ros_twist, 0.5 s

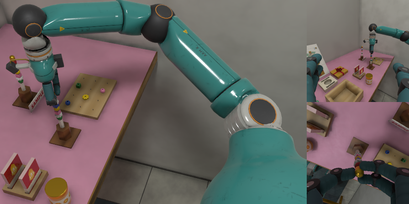R 599 -206 967, -1 -1 -100, 49 -87 0, 3, tips 0 -11 129, 12 11 131, -12 7 129. L 399 274 1151, 61 -79 -7, -80 -60 -6, 126, tips 0 75 145, 12 -74 147, -12 -74 147. Base. Camera 162 346 1654, 20 -65 -73, -96 -29 0

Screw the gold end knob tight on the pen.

right_twist: {linear: {x: 0.002, y: 0.001, z: -0.002}, angular: {x: -0.01, y: 0.00, z: -1.95}}
right_gripper: {position: 0.000}
right_thumb: {thumb_x: 0.000, thumb_y: 0.002, thumb_z: 0.000}
right_index: {index_x: 0.000, index_y: 0.000, index_z: 0.000}
right_middle: {middle_x: 0.000, middle_y: 0.000, middle_z: 0.000}
left_twist: {linear: {x: 0.000, y: 0.000, z: 0.000}, angular: {x: 0.00, y: 0.00, z: 0.00}}
left_gripper: {position: 0.126}
left_thumb: {thumb_x: 0.000, thumb_y: 0.000, thumb_z: 0.000}
left_index: {index_x: 0.000, index_y: 0.000, index_z: 0.000}
left_middle: {middle_x: 0.000, middle_y: 0.000, middle_z: 0.000}
cmd_vel: {linear: {x: 0.000, y: 0.000}, angular: {z: 0.000}}
